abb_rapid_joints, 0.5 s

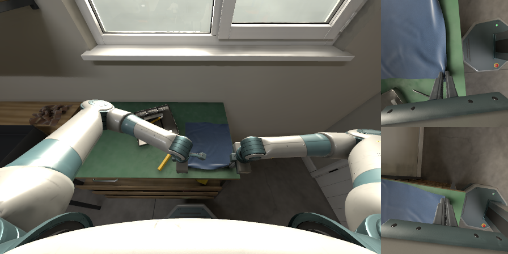R joints 60 52 -98 138 -134 84 2, 385 -223 24, 14 0 -99, -99 1 -14, 2. L joints 70 19 -108 128 53 -87 24, 388 35 24, 14 0 -99, -99 0 -14, 8. Torso joints 771. Base. Head 0 52. Camera 130 -1 688, 61 0 -79, 0 -100 0
T_ROB_R: MoveAbsJ [60.2,51.5,-98.1,138.4,-134.2,84.1,1.6], vmax, fine, tool0;
T_ROB_R: g_MoveTo 2.3;
T_ROB_L: MoveAbsJ [70.3,19.0,-108.2,128.2,52.6,-86.9,24.5], vmax, fine, tool0;
T_ROB_L: g_MoveTo 8.3;
Set_torso [770.5];
Set_base [0.0,0.0,0.0];
Set_head [0.1,52.0];

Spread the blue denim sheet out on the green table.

T_ROB_R: MoveAbsJ [59.8,51.5,-98.2,138.6,-134.9,84.1,1.8], vmax, fine, tool0;
T_ROB_R: g_MoveTo 42.3;
T_ROB_L: MoveAbsJ [70.1,19.3,-108.3,128.7,51.9,-86.8,24.8], vmax, fine, tool0;
T_ROB_L: g_MoveTo 46.3;
Set_base [0.0,0.1,0.0];
Set_head [0.2,52.0];
